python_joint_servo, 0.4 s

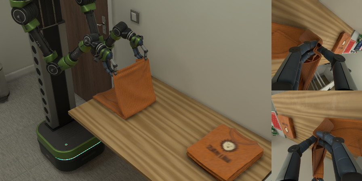R joints -30 19 118 -24 -69 -163, 618 11 1081, 51 6 -86, -85 -10 -51, 0, tips 0 -8 146, 12 6 147, -12 6 147. L joints -1 12 128 -16 -71 -169, 615 259 1082, 50 13 -86, 83 22 51, 0, tips 0 7 146, 12 -7 147, -12 -6 147. Torso joints 615. Base. Camera 1906 -1003 2109, -60 55 -58, 68 73 0
right.servo_j([-0.529, 0.325, 2.061, -0.422, -1.204, -2.842])
right.gripper.move(0.000)
right.move_thumb(0.000, -0.008, 0.146)
right.move_index(0.012, 0.006, 0.147)
right.move_middle(-0.012, 0.006, 0.147)
left.servo_j([-0.022, 0.211, 2.240, -0.284, -1.235, -2.951])
left.gripper.move(0.000)
left.move_thumb(0.000, 0.007, 0.146)
left.move_index(0.012, -0.007, 0.147)
left.move_middle(-0.012, -0.006, 0.147)
torso.move(0.615)
base.move(0.000, 0.000, 0.000)

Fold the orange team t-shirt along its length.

right.servo_j([-0.605, 0.195, 2.188, -0.514, -1.201, -2.785])
right.move_thumb(0.000, 0.023, 0.127)
right.move_index(0.012, -0.018, 0.134)
right.move_middle(-0.012, -0.018, 0.134)
left.servo_j([-0.032, 0.049, 2.382, -0.302, -1.188, -2.937])
left.move_thumb(0.000, -0.023, 0.127)
left.move_index(0.012, 0.017, 0.134)
left.move_middle(-0.012, 0.017, 0.134)
